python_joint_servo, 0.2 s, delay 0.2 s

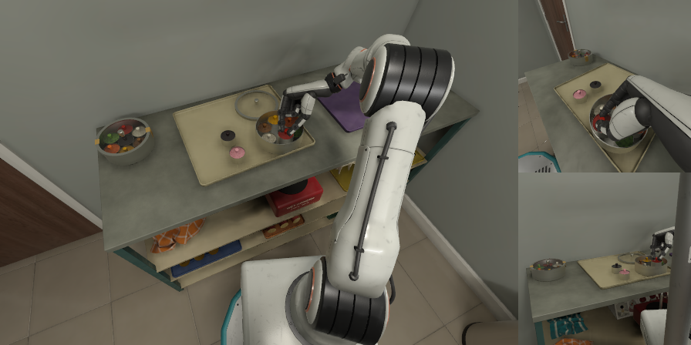R joints 18 39 83 19 95 -104, 610 8 105, -44 36 -82, 64 77 -1, 0, tips 22 51 176, 23 80 178, 9 64 89, -14 61 80, -31 60 72. Torso joints 461. Camera 13 150 716, 56 -4 -82, -8 -100 0
arm.servo_j([0.322, 0.686, 1.455, 0.323, 1.653, -1.810])
arm.gripper.move(0.000)
arm.move_thumb(0.022, 0.051, 0.176)
arm.move_index(0.023, 0.080, 0.178)
arm.move_middle(0.009, 0.064, 0.089)
arm.move_ring(-0.014, 0.061, 0.080)
arm.move_little(-0.031, 0.060, 0.072)
torso.move(0.461)

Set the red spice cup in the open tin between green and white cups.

arm.servo_j([0.322, 0.701, 1.459, 0.333, 1.636, -1.818])
arm.move_thumb(0.024, 0.062, 0.173)
arm.move_index(0.024, 0.069, 0.175)
arm.move_middle(0.009, 0.064, 0.090)
arm.move_ring(-0.014, 0.061, 0.079)
arm.move_little(-0.031, 0.060, 0.073)
